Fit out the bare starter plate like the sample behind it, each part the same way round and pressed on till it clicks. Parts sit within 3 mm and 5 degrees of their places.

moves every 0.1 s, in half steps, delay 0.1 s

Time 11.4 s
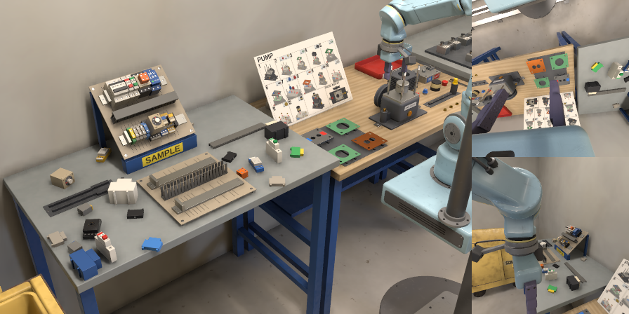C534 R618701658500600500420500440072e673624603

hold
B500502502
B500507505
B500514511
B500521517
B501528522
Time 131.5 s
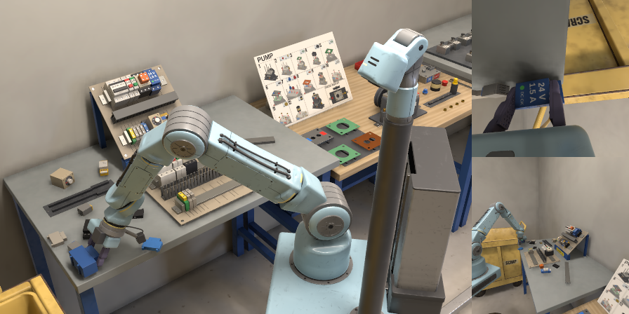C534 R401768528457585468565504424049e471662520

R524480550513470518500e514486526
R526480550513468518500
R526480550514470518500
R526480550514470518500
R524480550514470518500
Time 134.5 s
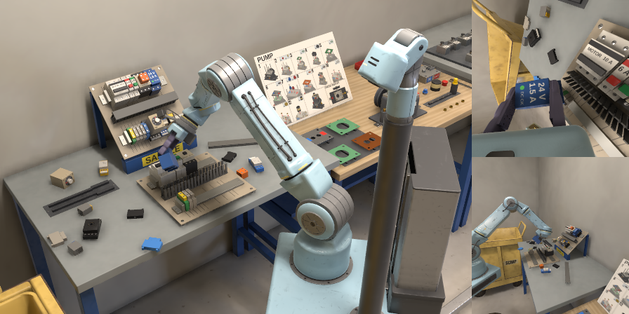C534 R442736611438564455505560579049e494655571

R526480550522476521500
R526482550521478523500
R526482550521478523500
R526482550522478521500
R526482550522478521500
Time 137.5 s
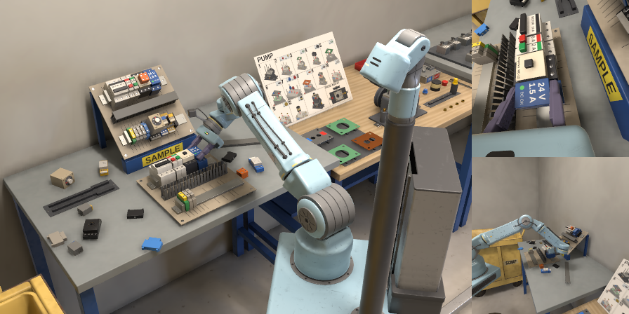C534 R457757644432553450441500581049e501684603

R501496503
hold
R501496503
hold
R503496503502500501511
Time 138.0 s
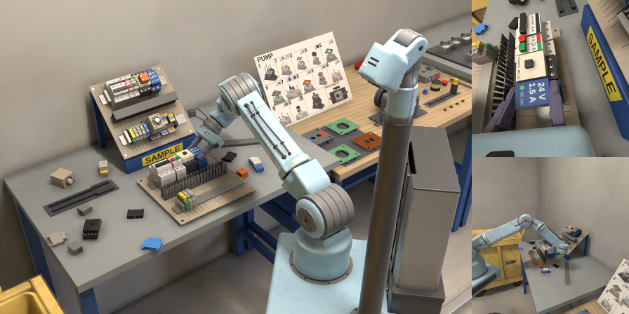C534 R457757644432554451441500581049e501683602

hold
hold
hold
R500498500
R504480506
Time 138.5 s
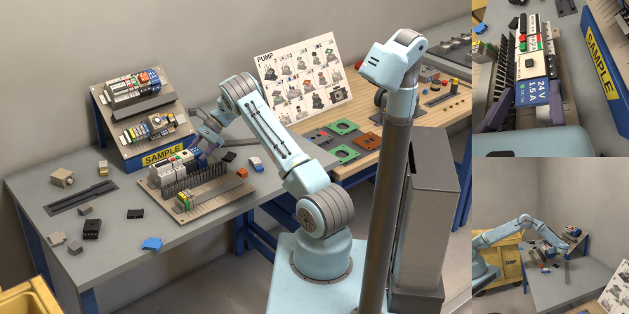C534 R457756645432554451441499581060e501682602

R503462508
R476454484501502498500
R441458452
R420466434501500496500
R418474433501500496500
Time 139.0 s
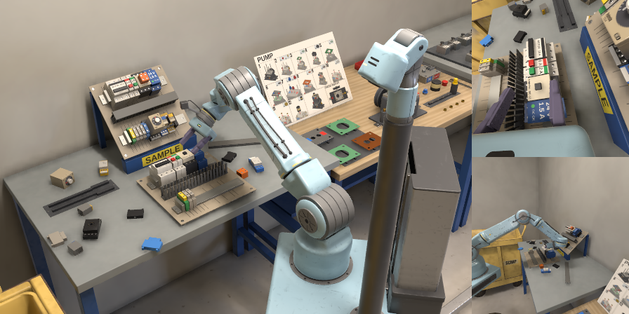C534 R450746639432555452442499581060e499676597

R417484430501502496500
R416494428503502497503
R418504428503502497503
R417510430501502496500
R417514430501502496500
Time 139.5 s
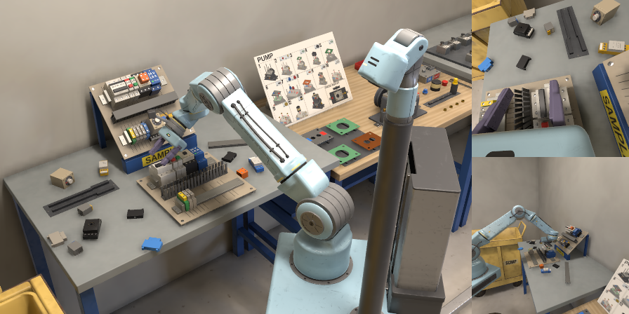C534 R425744618433559455443499582063e485669578

R415516430501502496500e451508443
R417514430501502496500
R415514430501500496500
R417514430503502497500
R417516430503502497500
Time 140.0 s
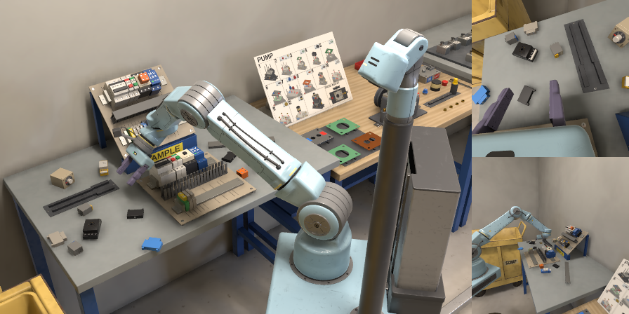C534 R405748600435562456444500583063e476671566

R415514430501502496500
R417514432501502496500
R420518434503502497500
R420522434503502497500
R428528441501502496500
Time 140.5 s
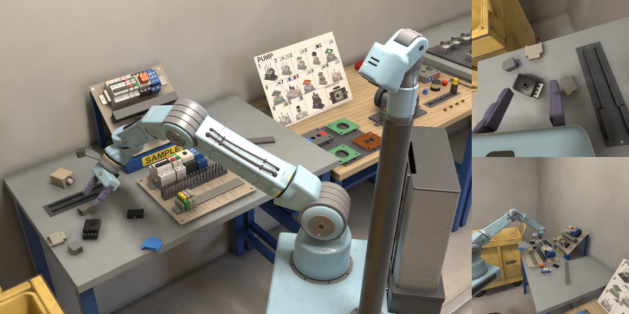C534 R382753581436565459446500584063e466677553

R437534446
R442544450501500498500
R448546457503500499500
R456542464503502499500
R466534472501502498500
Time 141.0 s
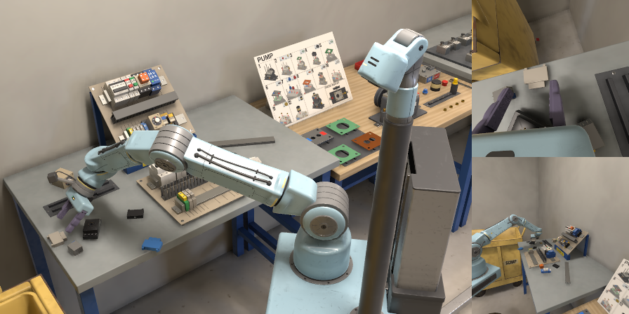C534 R366763567437567461446499584063e458690545

R480522484
hold
hold
R500498500
R500500500
R496508499
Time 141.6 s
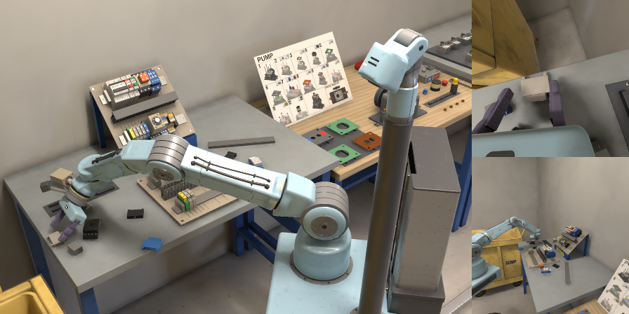C534 R362767564437568461447500585063e455695543

R493518495
R489526494502500501500
R490526492
R494518493
R500506496
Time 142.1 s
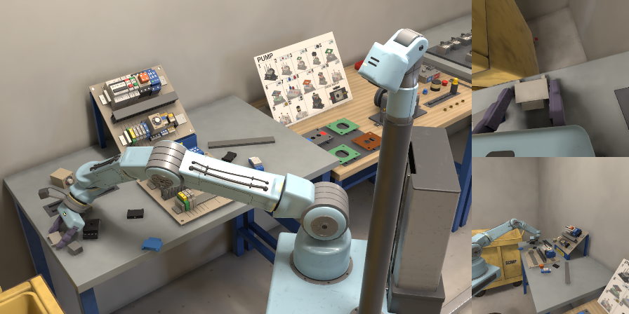C534 R360772563437568462447499585063e454700543

R502504494
R501504496500500500460
R501504496500500500490
R501504498500500500490
R501504498501500498460
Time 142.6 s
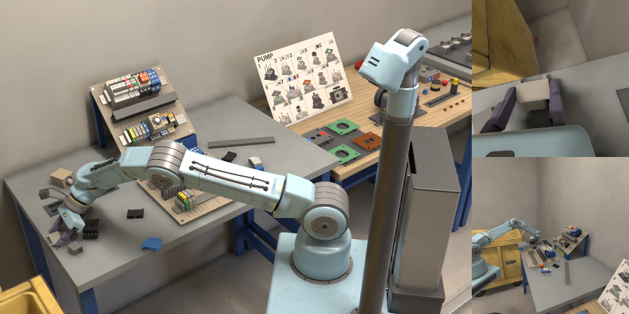C534 R361772562437567462447499585053e454699543

R501504498501500498460
R499504497500500500490
R500504500500500500490
R500504500500500500490
R504492501499502497500
